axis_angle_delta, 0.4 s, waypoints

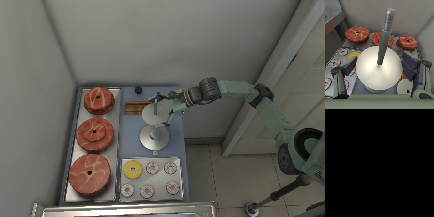R 744 183 214, 55 61 -57, 78 -62 8, 106. Base. Camera 388 591 1089, 33 -43 -84, -75 -66 4

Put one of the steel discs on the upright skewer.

position: 0.0 0.0 -10.1; rotation: -0.83 0.55 -0.08 0.1; gripper: 9.9
base: 0.0 0.0 0.0
